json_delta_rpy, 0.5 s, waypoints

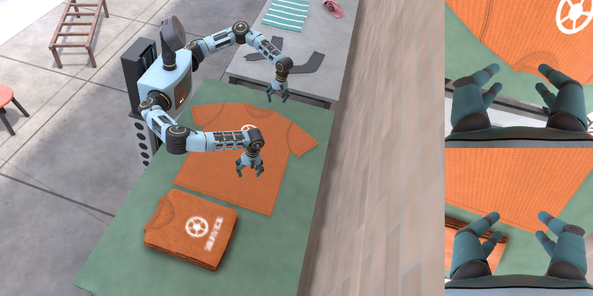R 547 -260 156, -1 0 -100, 92 39 -1, 59, tips 19 -38 131, 19 38 131, -19 38 131, -19 -38 131. L 542 282 145, -1 0 -100, -92 -39 1, 60, tips 19 38 131, 19 -38 131, -19 -38 131, -19 38 131. Base. Camera 689 -1150 1366, -19 62 -76, 94 34 4

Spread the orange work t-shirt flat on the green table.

{"right": {"position": {"x": 49.0, "y": -64.2, "z": -53.2}, "rotation": {"roll": 0.2, "pitch": -0.4, "yaw": -22.9}, "thumb": {"thumb_x": 0.0, "thumb_y": -0.2, "thumb_z": 0.0}, "index": {"index_x": 0.0, "index_y": 0.3, "index_z": 0.0}, "middle": {"middle_x": 0.0, "middle_y": 0.4, "middle_z": 0.0}, "ring": {"ring_x": 0.0, "ring_y": -0.4, "ring_z": 0.0}}, "left": {"position": {"x": 56.3, "y": -12.6, "z": -42.8}, "rotation": {"roll": 0.1, "pitch": -0.7, "yaw": -23.2}, "grip": 0.54, "thumb": {"thumb_x": 0.0, "thumb_y": -0.4, "thumb_z": 0.2}, "index": {"index_x": 0.0, "index_y": -0.6, "index_z": 0.2}, "middle": {"middle_x": 0.0, "middle_y": -0.6, "middle_z": 0.3}, "ring": {"ring_x": 0.0, "ring_y": 0.6, "ring_z": 0.3}}, "base": {"forward": 0.0, "left": -0.1, "turn_left": 0.0}}
